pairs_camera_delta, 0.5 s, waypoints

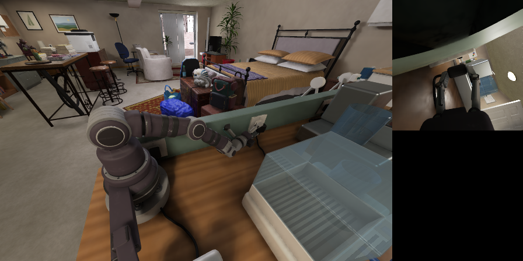R 267 -4 568, 78 -41 47, 2 -74 -67, 40. Camera 401, 0 -80 -60

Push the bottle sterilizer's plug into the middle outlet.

position x=+3 y=-2 z=+1 rotation rx=+0.1 ry=+0.2 rz=-0.1 grip=-38
